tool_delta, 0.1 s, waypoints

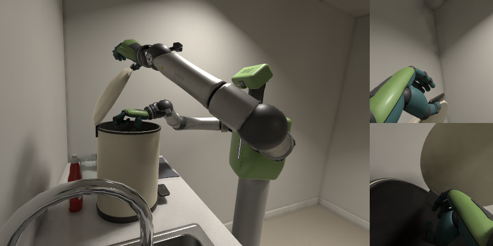R -244 179 713, -48 83 -30, -71 -56 -42, 13, tips 18 27 107, 17 67 108, 6 44 71, -10 40 62, -22 39 56. L -211 -95 721, -40 43 81, 62 78 -10, 34, tips 15 -22 124, 21 -71 125, 4 -71 125, -12 -72 122, -27 -74 109. Camera 496, 1 17 99, 100 -7 0

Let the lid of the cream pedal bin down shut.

R500499494500500500503t499496500i499504500m500500503r500500502l501500502 L500500500500500501499t500500500i500501500m500501499l500500500
